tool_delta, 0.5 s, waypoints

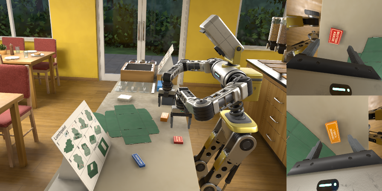R 178 658 1607, 0 100 0, 97 1 -22, 83. L 235 659 1297, 0 100 0, -100 0 6, 90. Base. Camera 762, 1 34 94, 100 -3 0

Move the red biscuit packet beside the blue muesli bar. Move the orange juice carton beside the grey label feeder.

R500494589500500499500 L502506589 B500500500
